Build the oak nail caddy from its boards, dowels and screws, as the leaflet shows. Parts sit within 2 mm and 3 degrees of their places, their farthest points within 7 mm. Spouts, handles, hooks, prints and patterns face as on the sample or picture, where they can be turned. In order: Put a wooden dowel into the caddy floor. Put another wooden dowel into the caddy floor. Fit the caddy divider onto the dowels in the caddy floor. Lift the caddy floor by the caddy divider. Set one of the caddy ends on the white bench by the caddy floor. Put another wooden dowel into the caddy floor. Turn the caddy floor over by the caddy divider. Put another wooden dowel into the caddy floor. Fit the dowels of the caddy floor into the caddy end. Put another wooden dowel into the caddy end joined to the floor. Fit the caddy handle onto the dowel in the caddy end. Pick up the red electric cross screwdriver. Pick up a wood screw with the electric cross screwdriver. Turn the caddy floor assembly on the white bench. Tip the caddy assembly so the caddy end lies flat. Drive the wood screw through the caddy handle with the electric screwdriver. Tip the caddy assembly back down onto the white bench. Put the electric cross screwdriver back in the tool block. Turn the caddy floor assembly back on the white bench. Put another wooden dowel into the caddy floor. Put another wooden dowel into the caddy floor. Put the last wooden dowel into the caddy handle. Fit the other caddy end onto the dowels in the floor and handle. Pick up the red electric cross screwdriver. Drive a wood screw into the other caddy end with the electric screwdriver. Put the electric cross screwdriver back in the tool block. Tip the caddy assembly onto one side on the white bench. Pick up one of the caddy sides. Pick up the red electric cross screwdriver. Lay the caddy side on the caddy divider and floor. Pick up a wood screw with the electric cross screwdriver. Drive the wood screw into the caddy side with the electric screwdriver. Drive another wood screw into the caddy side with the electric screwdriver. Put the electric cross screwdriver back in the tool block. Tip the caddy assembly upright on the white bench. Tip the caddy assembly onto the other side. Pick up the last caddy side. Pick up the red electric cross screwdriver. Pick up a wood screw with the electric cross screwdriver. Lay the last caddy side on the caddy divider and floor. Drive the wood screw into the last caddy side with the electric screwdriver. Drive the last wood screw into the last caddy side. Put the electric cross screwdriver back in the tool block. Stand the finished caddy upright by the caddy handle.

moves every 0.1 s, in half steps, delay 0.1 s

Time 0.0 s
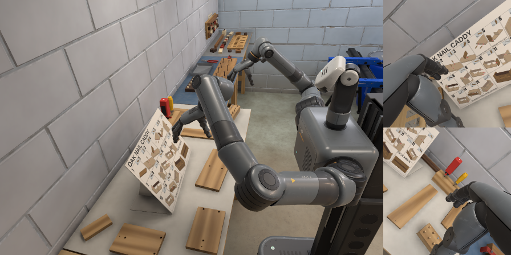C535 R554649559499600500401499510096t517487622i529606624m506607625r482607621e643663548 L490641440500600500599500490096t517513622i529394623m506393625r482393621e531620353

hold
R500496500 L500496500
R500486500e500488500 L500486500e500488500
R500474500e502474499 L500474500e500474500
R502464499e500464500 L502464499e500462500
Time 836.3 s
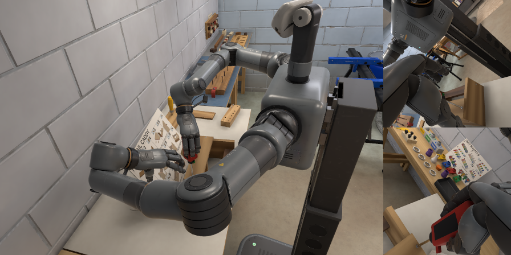C535 R490653434497600491517492402031t495520619i525561623m506573624r486568621e536600532 L467649398517593533406526477096t516510623i529397624m506397625r482397621e498598325

hold
R496536505
R496536505
R496536505
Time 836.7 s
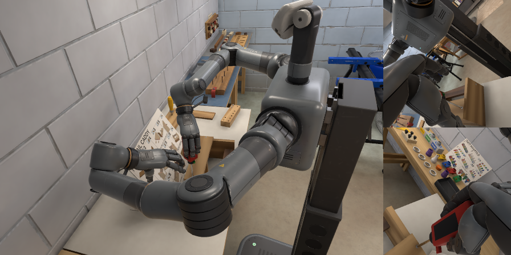C535 R490653434497600491517492402031t494520619i525561623m506573624r486568621e536600532 L467649398517593533406526477096t516510623i529397624m506397625r482397621e498598325

R496536505
R496538505
hold
hold
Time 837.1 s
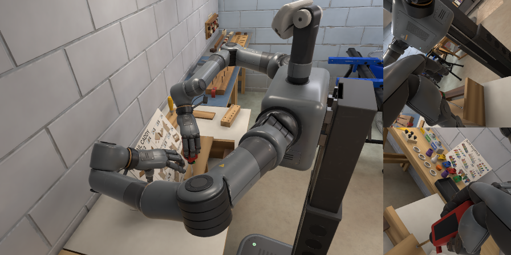C535 R490654434497600491517492402030t494520619i525561623m506573624r486568621e536600532 L467649398517593533406526477096t516510623i529397624m506397625r482397621e498598325

hold
hold
hold
R496532505
R496526505501504496500
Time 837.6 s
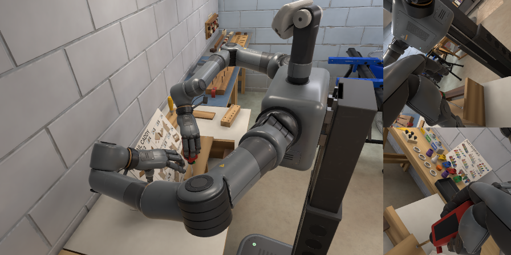C535 R490654434498600491517492402030t493520619i525561622m506573624r486568621e536600532 L467649398517593533406526477096t516510623i529397624m506397625r482397621e498598325

R498514503500502497500
R499500502500502500500
R499482502
R500466500t524552478i498477489r501492498
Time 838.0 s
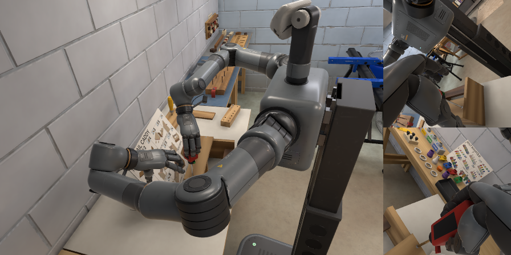C535 R490653434498600491518492402032t499519621i525563624m506573625r486567621e536600532 L466649398517593533406526477096t516510623i529397624m506397625r482397621e498598325

R499450504499504502500t519552477i498474487e508474506
R496446515499510502500e516470512
R488452534499518502500t516552477i498472487e527472521
R483458550500526500500
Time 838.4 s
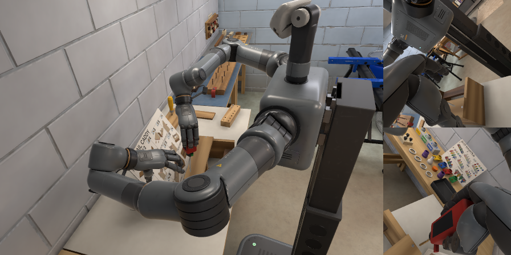C535 R489643436497600491512492401033t501519621i525565624m506573625r486566621e538596534 L466649398517593534406526477096t516510623i529397624m506397625r482397621e498597325

R478462564500532500500t516552478i498473488
R475466570500536500500
R477470571500538500500t516551478
R477472571499538502500
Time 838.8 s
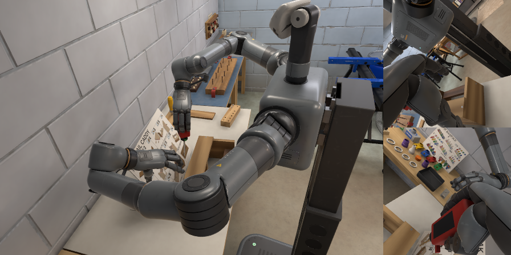C535 R484635450495600492487491401032t498520620i525564624m506573625r486567621e548591541 L466649398517593533406526477096t516510623i529397624m506397625r482397621e498598325

R476478573499536502500e548482523
R475486574500536500500e546480519
R472494577500538500500e542486515
R472496577500538500500t519550480i498476488r501491497e540492514
